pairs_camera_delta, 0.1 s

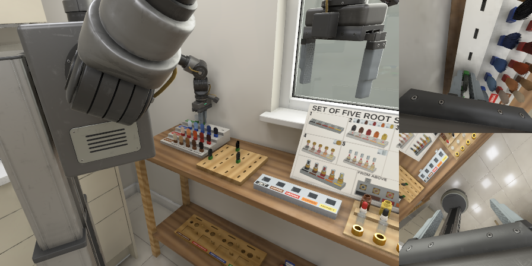R 232 -89 438, 6 91 41, 38 36 -85, 110. L 19 -60 1353, 6 91 41, -65 35 -68, 16. Base. Camera 584, -6 -91 -41

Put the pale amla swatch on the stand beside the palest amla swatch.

R: position x=+0 y=+0 z=+0 | L: position x=+0 y=+0 z=+0 grip=+8 | base forward=+0 left=+0 turn_left=+0.0
